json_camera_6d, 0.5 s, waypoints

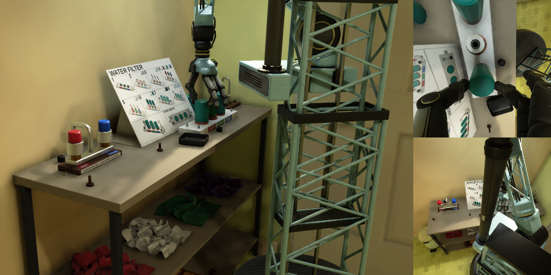R -19 -155 1876, -1 96 28, 79 18 -58, 50, tips 0 -39 175, 30 95 176, 0 35 177, -30 96 176. Camera 1400, 3 -95 -30
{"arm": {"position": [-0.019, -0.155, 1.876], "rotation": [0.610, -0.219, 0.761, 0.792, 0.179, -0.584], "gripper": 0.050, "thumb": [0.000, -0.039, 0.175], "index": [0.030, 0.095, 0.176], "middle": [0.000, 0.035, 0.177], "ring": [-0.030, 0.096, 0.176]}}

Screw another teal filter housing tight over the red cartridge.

{"arm": {"position": [-0.018, -0.155, 1.877], "rotation": [0.719, -0.185, 0.669, 0.694, 0.210, -0.688], "gripper": 0.036, "thumb": [0.000, -0.010, 0.166], "index": [0.030, 0.095, 0.176], "middle": [0.000, -0.006, 0.161], "ring": [-0.030, 0.096, 0.176]}}
